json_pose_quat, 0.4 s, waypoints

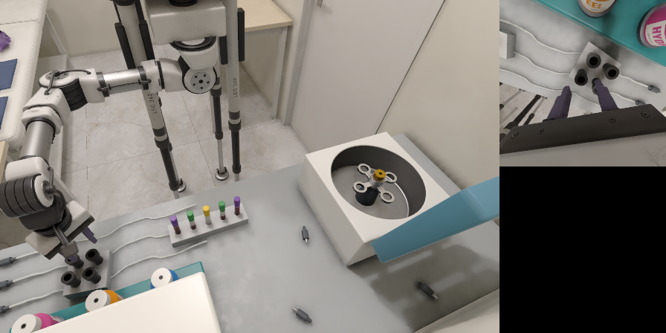R 626 -392 126, 0 1 -100, 60 -80 0, 44. Base. Camera 1017 -130 775, -59 24 -77, 35 94 3
{"arm": {"position": [0.626, -0.392, 0.126], "rotation": [0.002, -0.948, -0.317, -0.001], "gripper": 0.044}, "base": [0.000, 0.000, 0.000]}

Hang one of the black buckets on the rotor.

{"arm": {"position": [0.623, -0.390, 0.078], "rotation": [0.000, -0.949, -0.316, -0.001]}}
